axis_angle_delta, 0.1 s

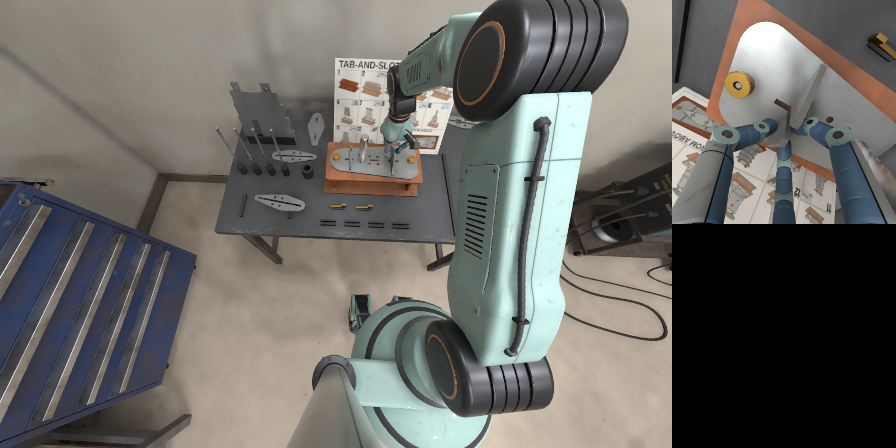R 551 50 885, 3 -10 -99, -1 99 -10, 18, tips 0 -18 147, 14 9 146, -14 8 147. Base. Camera 29 213 1500, 37 2 -93, 5 -100 0

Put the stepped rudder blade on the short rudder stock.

position: 0.0 0.1 0.6; gripper: 1.9; thumb: 0.0 0.0 0.0; index: 0.0 0.0 0.0; middle: 0.0 0.0 0.0
base: 0.0 0.0 0.0
